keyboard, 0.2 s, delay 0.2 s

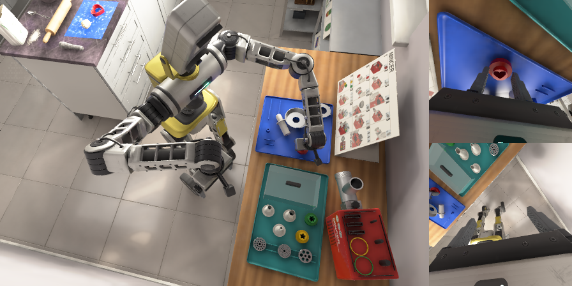R -69 816 252, 0 100 0, -68 0 -73, 110. L 303 1189 512, -1 97 26, -100 0 -4, 48. Base. Camera 2076, -8 90 42, 100 9 0

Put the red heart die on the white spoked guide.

L> x40
